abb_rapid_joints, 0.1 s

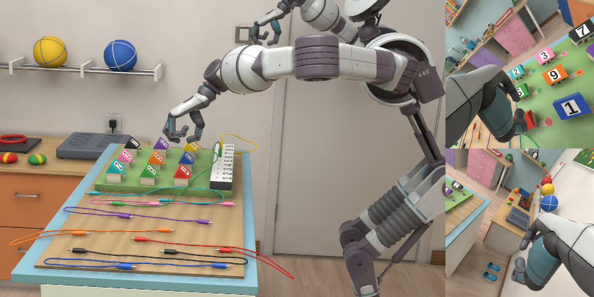R joints 151 95 -89 128 88 -86 34, 523 -457 401, -1 1 -100, 100 0 -1, 8, tips 24 38 133, 27 78 136, 8 54 93. L joints -41 123 62 114 55 -73 79, 746 315 156, -5 14 -99, -96 -28 1, 8, tips 24 -38 134, 26 -78 135, 9 -54 93. Torso joints 398. Base. Camera 457 2134 688, 8 -96 -28, -99 -10 5
T_ROB_R: MoveAbsJ [151.4,94.5,-89.3,127.8,87.6,-85.9,33.5], vmax, fine, tool0;
T_ROB_R: g_MoveTo 7.9;
T_ROB_R: Set_thumb [24.4,38.0,133.3];
T_ROB_R: Set_index [26.5,78.4,135.6];
T_ROB_R: Set_middle [8.5,54.2,92.8];
T_ROB_L: MoveAbsJ [-41.4,123.3,61.8,113.5,55.4,-72.7,78.6], vmax, fine, tool0;
T_ROB_L: g_MoveTo 7.6;
T_ROB_L: Set_thumb [24.4,-38.2,133.6];
T_ROB_L: Set_index [26.1,-78.4,135.2];
T_ROB_L: Set_middle [8.7,-54.0,93.2];
Set_torso [397.8];
Set_base [0.0,0.0,0.0];

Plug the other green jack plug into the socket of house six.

T_ROB_R: MoveAbsJ [151.4,94.6,-89.3,127.8,87.7,-85.9,33.5], vmax, fine, tool0;
T_ROB_R: g_MoveTo 7.8;
T_ROB_R: Set_thumb [24.4,38.7,132.6];
T_ROB_R: Set_index [26.6,78.3,135.6];
T_ROB_R: Set_middle [8.4,54.3,92.1];
T_ROB_L: MoveAbsJ [-41.5,123.2,61.9,113.2,55.1,-72.9,80.2], vmax, fine, tool0;
T_ROB_L: g_MoveTo 7.8;
T_ROB_L: Set_thumb [24.5,-37.6,133.6];
T_ROB_L: Set_index [26.6,-78.1,135.3];
T_ROB_L: Set_middle [8.7,-54.0,93.4];
Set_base [0.0,-0.1,0.0];
